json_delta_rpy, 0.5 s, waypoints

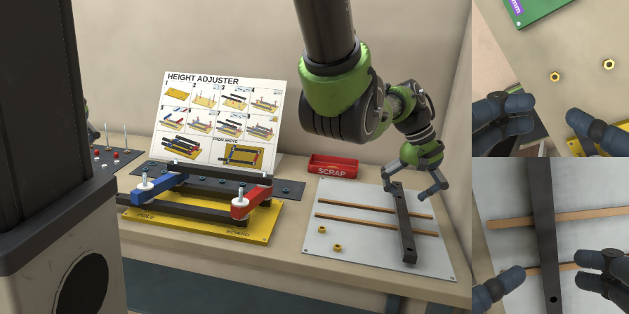R 586 -464 70, 0 10 -99, 1 99 10, 43, tips 0 -31 129, 12 29 130, -12 29 130. L 436 338 125, -6 4 -100, 85 -51 -7, 27, tips 0 22 130, 12 -22 131, -12 -22 131. Base. Camera -316 -300 496, 89 25 -38, 28 -96 2

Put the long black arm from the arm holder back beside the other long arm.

{"right": {"position": {"x": 2.7, "y": 2.8, "z": -59.2}, "rotation": {"roll": -0.5, "pitch": -0.3, "yaw": 0.0}, "thumb": {"thumb_x": 0.0, "thumb_y": -0.1, "thumb_z": 0.0}, "index": {"index_x": 0.0, "index_y": 0.1, "index_z": 0.0}, "middle": {"middle_x": 0.0, "middle_y": 0.1, "middle_z": 0.0}}, "left": {"position": {"x": 0.1, "y": -0.1, "z": 0.0}, "thumb": {"thumb_x": 0.0, "thumb_y": 0.2, "thumb_z": 0.1}, "index": {"index_x": 0.0, "index_y": 0.5, "index_z": 0.1}, "middle": {"middle_x": 0.0, "middle_y": -0.4, "middle_z": 0.1}}, "base": {"forward": -0.1, "left": 0.0, "turn_left": 0.0}}
